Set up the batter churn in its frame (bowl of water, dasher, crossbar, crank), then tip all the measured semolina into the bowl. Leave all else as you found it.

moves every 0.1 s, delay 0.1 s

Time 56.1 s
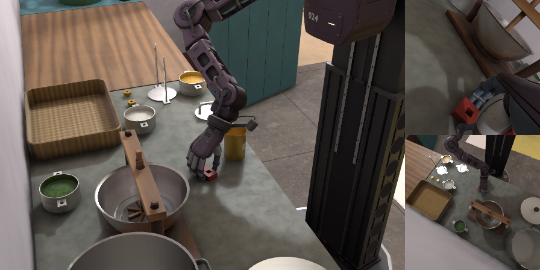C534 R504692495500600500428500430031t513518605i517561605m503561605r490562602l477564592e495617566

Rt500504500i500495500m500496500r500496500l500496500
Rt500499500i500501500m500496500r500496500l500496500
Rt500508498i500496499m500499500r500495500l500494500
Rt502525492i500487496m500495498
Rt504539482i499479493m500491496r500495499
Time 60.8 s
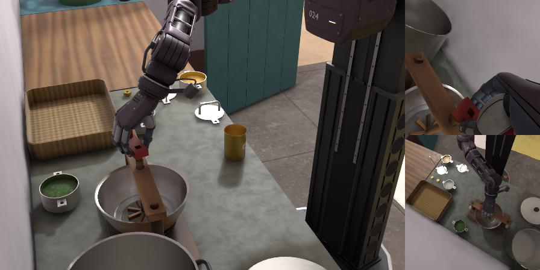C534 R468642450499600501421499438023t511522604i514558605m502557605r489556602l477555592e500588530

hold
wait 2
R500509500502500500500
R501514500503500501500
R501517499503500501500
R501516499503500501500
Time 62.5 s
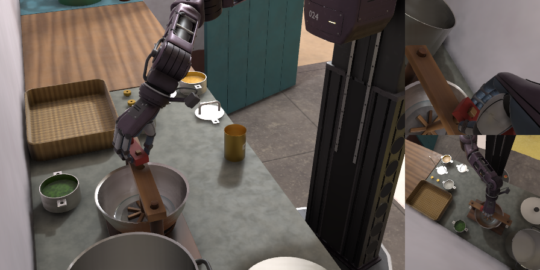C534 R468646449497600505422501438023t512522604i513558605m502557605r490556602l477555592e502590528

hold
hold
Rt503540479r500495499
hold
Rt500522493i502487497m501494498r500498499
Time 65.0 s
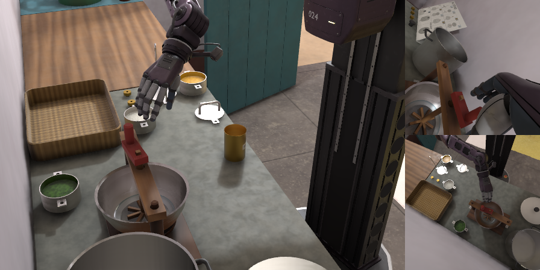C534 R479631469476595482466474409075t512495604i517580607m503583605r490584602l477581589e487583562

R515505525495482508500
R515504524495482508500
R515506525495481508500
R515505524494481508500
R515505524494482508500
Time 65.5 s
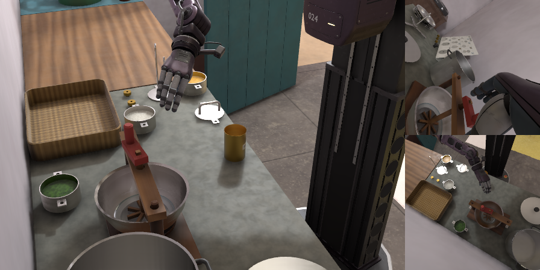C534 R486633481470589465500464407075t512495604i517580607m503584605r490584602l477581589e487586580

R515506524495482508500
R514506524495482508500
R514506523495482508500
R514508523495482508500
R513509523495481508500
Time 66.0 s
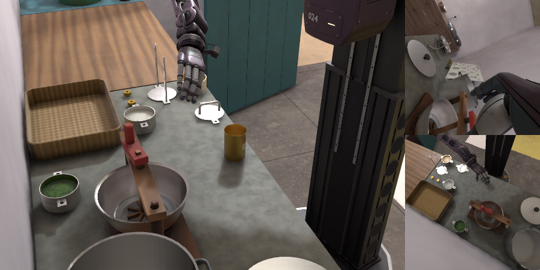C534 R493635492472581448533458416075t512495604i517580607m503584605r490584602l477581589e490589595

R512510522495481508500
R512510521495482508500
R512511520495482508500
R511513519495482508500
R511514519495482508500
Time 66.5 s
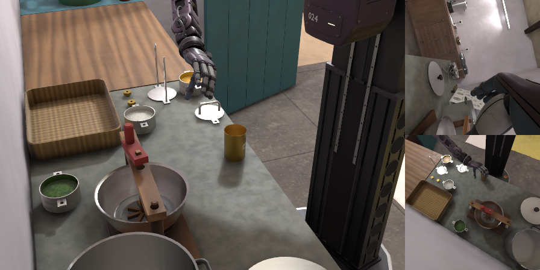C534 R499640502479572433563458435075t512495604i517580607m503584605r490584602l477581589e493589605

R510515518495482508500
R510515518495481508500
R510517517495481508500
R509518517495482508500
R509519516495482508500
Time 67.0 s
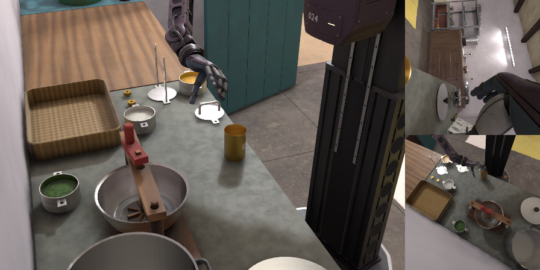C534 R504648511493563423585464462075t512495604i517580607m503584605r490584602l477581589e495591607

R509519515495482508500
R509520515495482508500
R508521514495482508500
R508522514495481509500
R508522513495481509500
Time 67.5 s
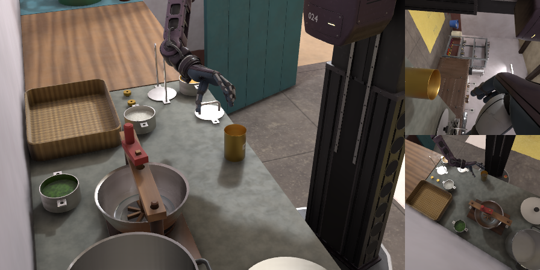C534 R509657519509556418597475494075t512495604i517580607m503584605r490584602l477581589e494596605

R508522514495482508500
R508522514495482508500
R507522514495482508500
R507521513495482509500
R507520512495483508500
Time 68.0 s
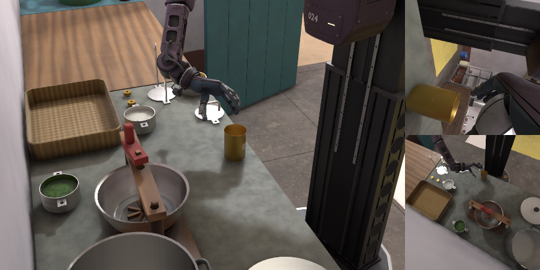C534 R513668526527551418596490526075t512495604i517580607m503584605r490584602l477581589e493601600

R507517510496485507500
R505513508497489505500
hold
hold
hold
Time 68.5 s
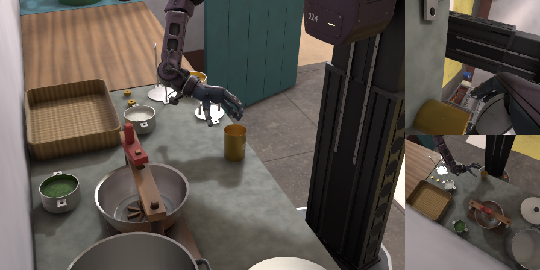C534 R516674530538549422590500543075t512495604i517580607m503584605r490584602l477581589e493604596

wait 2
R501500499
hold
R501500499
hold
R501500499
hold
R501501498
R504505494
R507510488
R510515483
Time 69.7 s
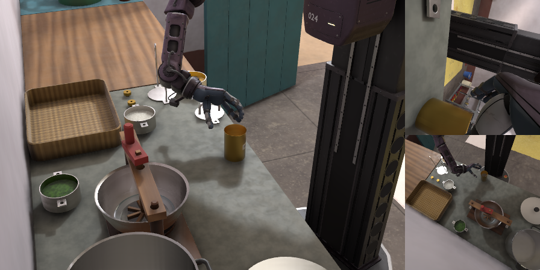C534 R516676528538550422590500543075t512495604i517580607m503584605r490584602l477581589e493604595

R511519480
R511519480
R510516483
R508512487500500501500
R506509490
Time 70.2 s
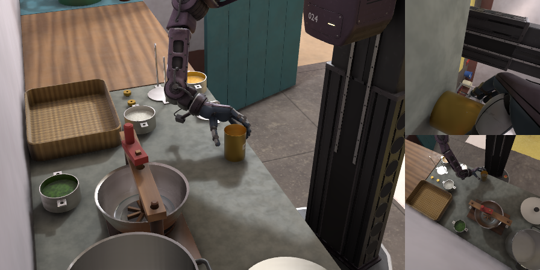C534 R521684519538549422590500543075t512495604i517580607m503584605r490584602l477581589e493612586

R503505494
hold
hold
hold
Rt500506500i501502498m500495500r500495500l500499500
R501499499
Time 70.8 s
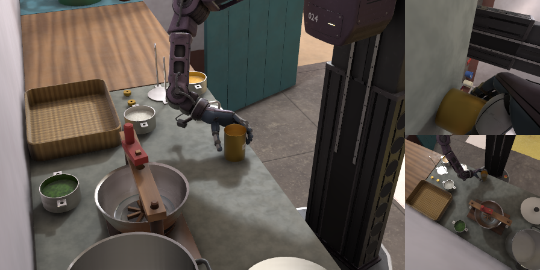C534 R521686518538550422590500544075t512495604i517580607m503584605r490584602l477581589e494614584

Rt500506500m500495500r500495500
Rt500505500i500497499m500495500r500495500
Rt500506500i500494500m500495500r500495500
Rt500506500i500493500m500495500r500495500l499502499
Rt500501500i500493500m500495500r500495500
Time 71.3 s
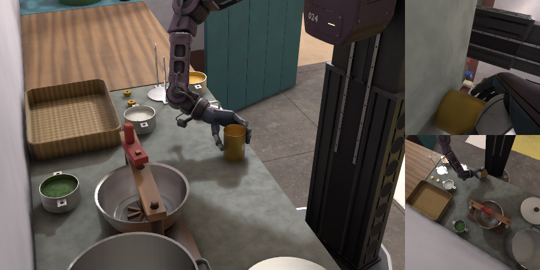C534 R522686517538550422590500544062t513503604i518579605m503576605r490576602l478578591e494614584

Ri500494500m500495500r500495500
Rt500499500i500494500m500495500r500495500
Ri500494500m500495500r500495500
Rt500507501i500498501m500499500l499500500
Rt501517500i500496501m500499500l499499500
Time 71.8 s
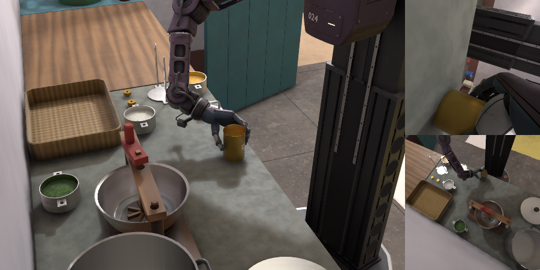C534 R521686517538550422590500544055t513502604i518570605m503569605r490569602l478577591e494614584

Rt501525498i500492500m500498499
Rt501525497i499490499m500496499l500499500
R501495500i499489499m500495499
R500484499t501522497e495487502
R499473494500503498500t499522497r500496499
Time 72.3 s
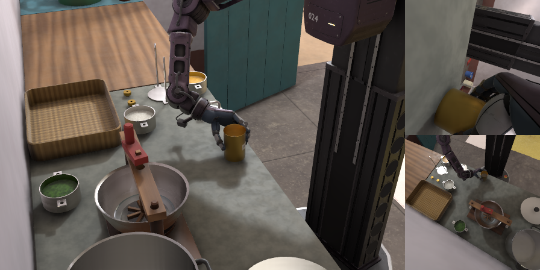C534 R522685517538550422590500543052t514506605i517571606m503570605r490569602l477574592e494613584

R497467485500508495500t497522497i500488499
R496470478500513492500
R494477473501516490500
R493484471500517490500t496522497m501495499
R493488470500517490500t499524497i500487499m501494499r500497500
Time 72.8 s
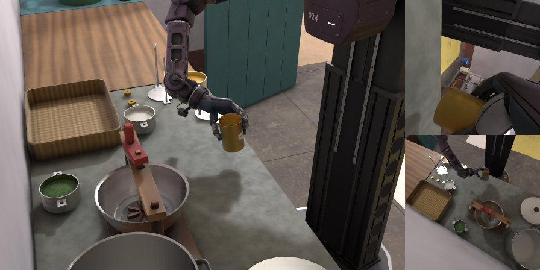C534 R519673510530547417595491529052t515506605i517571606m503570605r489568602l478573592e492608586

R494490470500517490500
R494490470500518490500
R494490471500518490500
R494489471500518490500
R494489470500517490500
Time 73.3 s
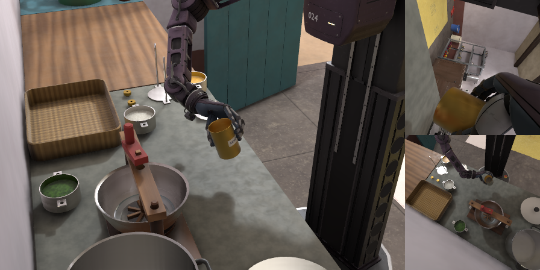C534 R514667495512544411597475500052t516505605i518571606m504569605r489568602l478573592e494612584

R493489470500517490500
R493489470500517490500
R494490470500518490500
R494489470500518490500
R495489470500518490500
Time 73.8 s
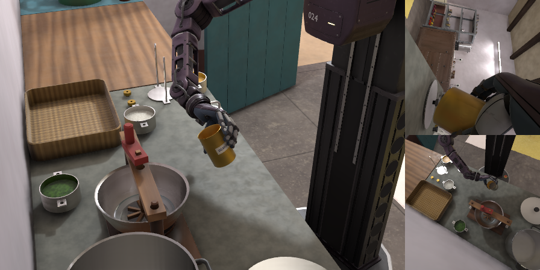C534 R510663480493544410587458473052t516505605i518571606m504569605r489568602l478574592e496618581

R494489470500517491500
R494489469500517491500
R494489469500517491500
R494488469500518490500
R494488469500518490500
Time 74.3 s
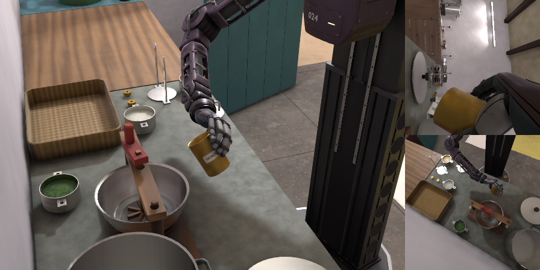C534 R505658466475547415567445450052t516505605i518571606m504569605r489568602l478574592e501627576

R494488469500518491500
R494488469500518491500
R494488469500518491500
R494489471500516491500
R495491476500514493500
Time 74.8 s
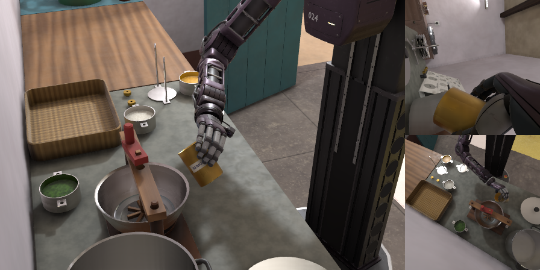C534 R500653451460553425539436434052t515505605i518571606m504569605r489568602l478574592e514640565

R497493483499510495500
hold
hold
hold
hold
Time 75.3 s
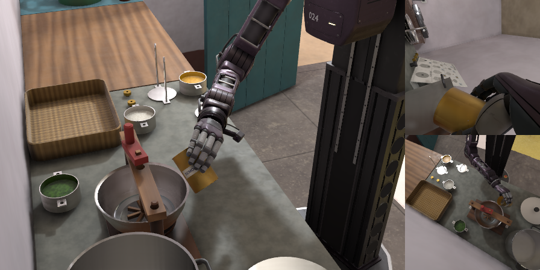C534 R498651444454556431524433430052t515505605i518570606m504569605r489568602l478574592e524645556

hold
hold
hold
R502499500
hold
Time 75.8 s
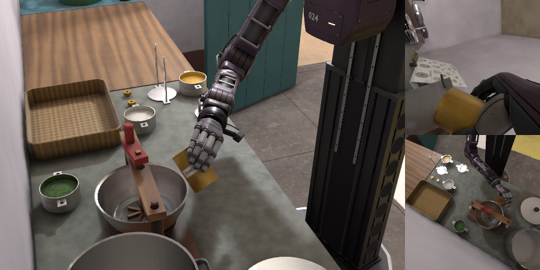C534 R498650444454556431525433430052t515505605i518571606m504569605r489568602l478574592e524645556

hold
hold
R498504500496500495500
R494509499492499490500
R492513499490499487500
R491512499489499486500
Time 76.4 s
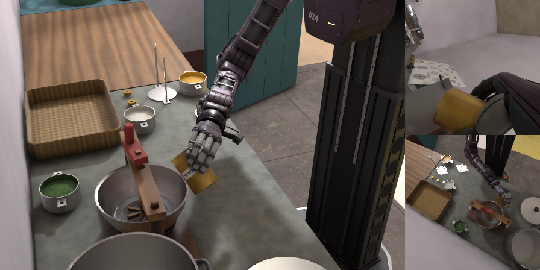C534 R498652444458555428521428433052t515505605i518570606m504569605r489568602l478574592e524645556

R493510500488500486500
R494506501487500486500
R496503502487500486500
R497500503487500486500
R498499503487500487500
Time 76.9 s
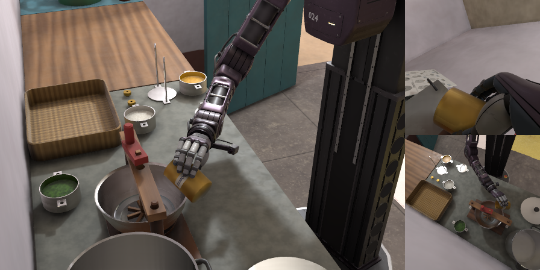C534 R494656444470547417502413450052t515505605i518570606m504569605r489568602l478574592e523644554

R499499503488500487500
R498499503489500488500
R498499503490500489500
R498499503491500490500
R498500503491500490500e500498495
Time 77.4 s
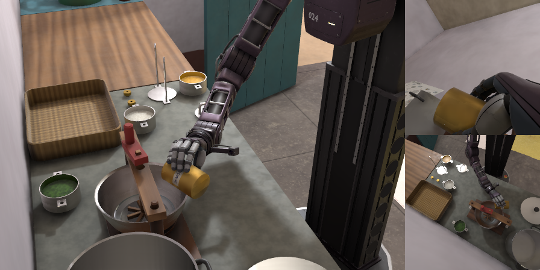C534 R493656445479534408483406469052t515505605i518570606m504569605r489568602l478574592e525645552

R498500503491500491500
R497500503491500490500
R497499503491500490500
R498499503490500490500
R498499503490500490500
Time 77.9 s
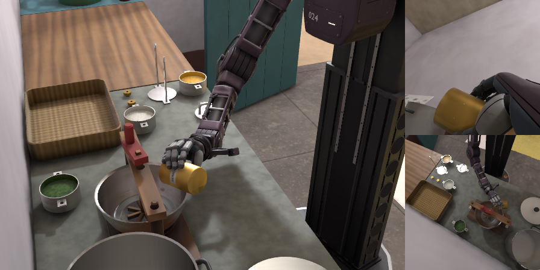C534 R491656446484522404467407484052t515505605i518570606m504569605r489568602l478574592e526644550

R497499503491500490500
R497499503491500490500
R497499504491500490500
R496499504490501490500
R496498504490501490500
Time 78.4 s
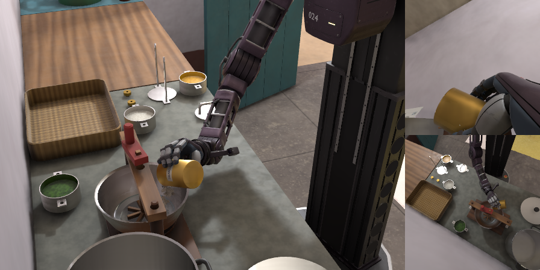C534 R489655448487509401452412499052t515505605i517570606m504569605r489568602l477574592e528644546

R497498504491500490500
R497498504491500490500
R497499504491500490500
R497499503492500491500e500496492
hold
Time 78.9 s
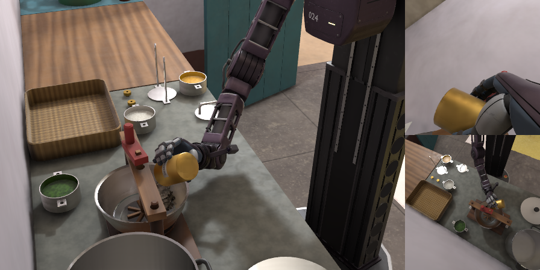C534 R487654450487495401438423513052t515505605i517570606m504569605r489568602l477574592e530643541

R500499500498500498500
hold
hold
hold
hold
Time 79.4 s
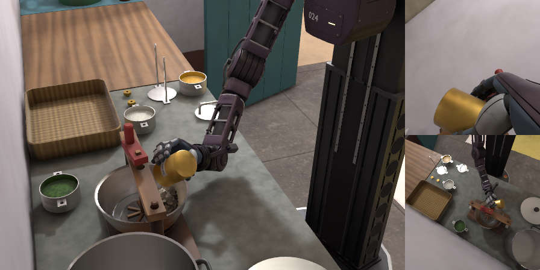C534 R487654451486491401434427516052t515505605i517570606m504569605r489568602l477574592e530642540

hold
R503500498505500505500
R505500496509500511500
R507500495513500514500
R508500494514500515500
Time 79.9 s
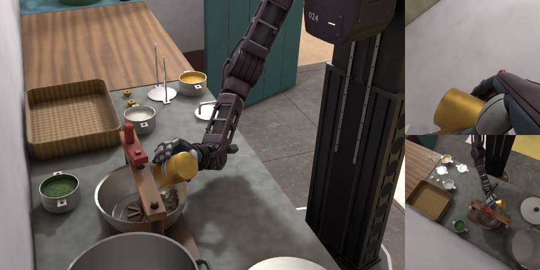C534 R487654450487496401439422512052t515505605i517570606m504569605r489568602l477574592e529642542

R508501494514500515500
R508501494514500516500
R508500494514500516500
R507500495514500515500
R507499495514499515500
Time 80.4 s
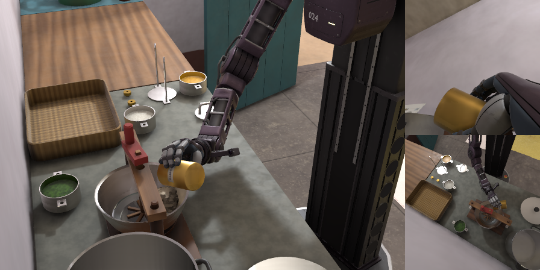C534 R490656447485516402460409491052t515505605i517570606m504569605r489568602l477574592e526643548

R506499496514500515500
R506498495514500516500
R506499496514500516500
R506499496514500515500
R505499496514500515500
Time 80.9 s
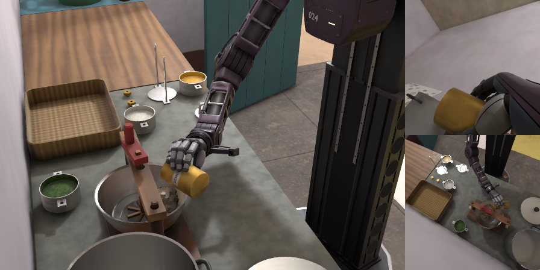C534 R493656445478535409485407468052t515505605i517570606m504569605r489568602l477574592e523644553

R506499497514499515500
R507499499513498516500
R511500506510495516500
R515499513507492516500
R519499521503488515500
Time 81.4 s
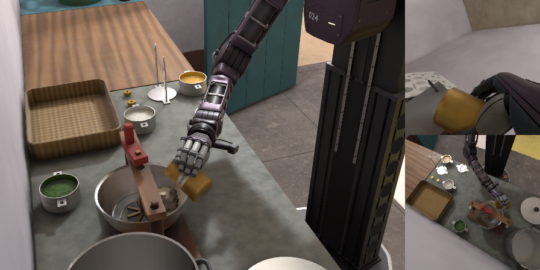C534 R496656445470548418510415448052t515505605i517570606m504569605r489568602l477574592e521643556

R522498526500486514500
R524498529498484513500
R525498530498483513500
R524498530498483513500
R523499529499483513500e477478520
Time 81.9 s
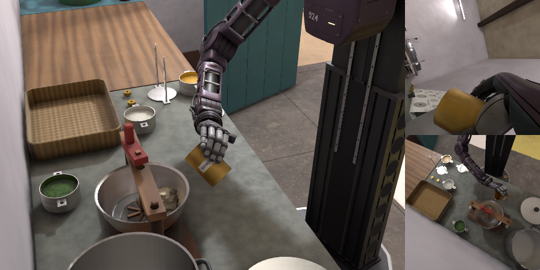C534 R506656457478543412541422452052t515505605i517570606m504569605r489568602l478574592e511638570

R522498528499483513500e479477517
R521498529498483513500e480477516
R520498530498483512500
R519498531499483513500
R516498531499483513500
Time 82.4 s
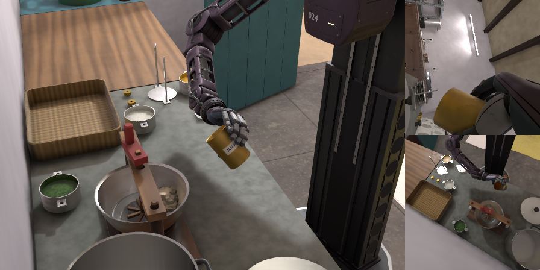C534 R517655471494537407568434469052t515505605i517570606m504569605r489568602l478574592e502628579

R513499532499483513500
R509501533499484514500
R505503532499484514500
R502507531500484514500
R500511530500484514500
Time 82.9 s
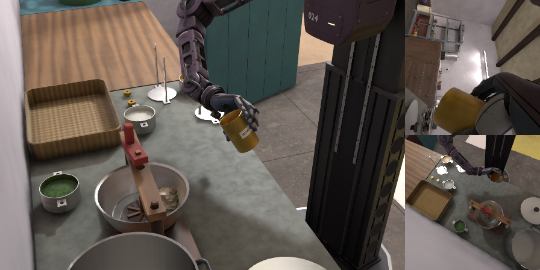C534 R523655487510537407587452490052t515505605i517570606m504569605r489568602l478574592e496617586

R498514529500485515500
R498516528499485515500
R497518527499485515500
R497520527500485515500
R497520526500485515500
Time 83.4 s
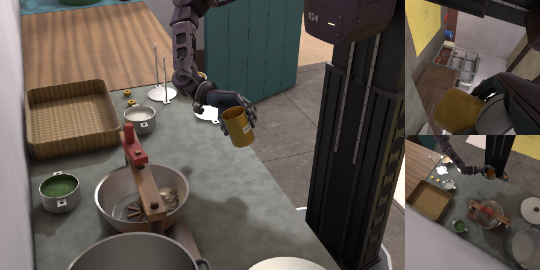C534 R523663501523540411596475514052t515505605i517570606m504569605r489568602l478574592e494611589

R497520526500485515500
R497521526499486516500
R498524525499486515500
R499529519500489511500e500502495
R499533512500493507500e502509490
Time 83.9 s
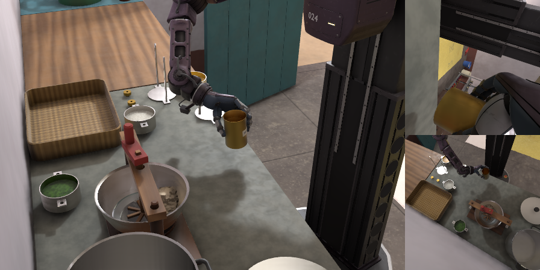C534 R522673515533546418593501537052t515505605i517570606m504569605r489568602l478574592e493608590

R500529505500497504500
R501521501
R501511500
hold
hold
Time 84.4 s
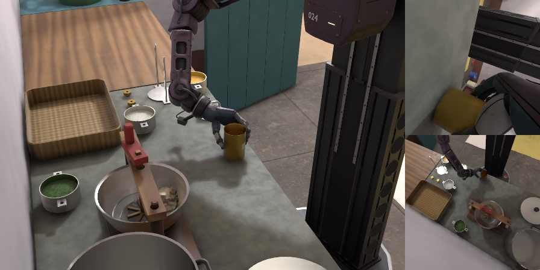C534 R522686518535549420590507544052t515505605i517570606m504569605r489568602l478574592e494613586

hold
hold
hold
hold
hold
